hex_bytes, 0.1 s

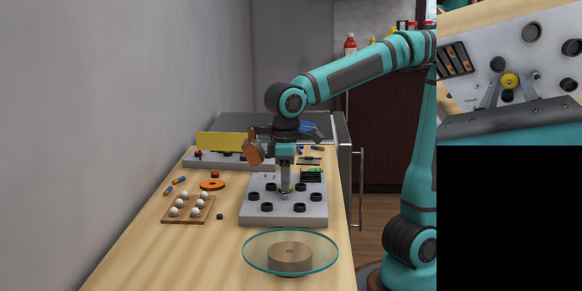R 150 483 1265, -1 100 0, -17 0 -99, 42. Camera 1392, -2 28 96, 100 6 0

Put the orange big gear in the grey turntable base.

7B27DA7B47FF8007F29D7
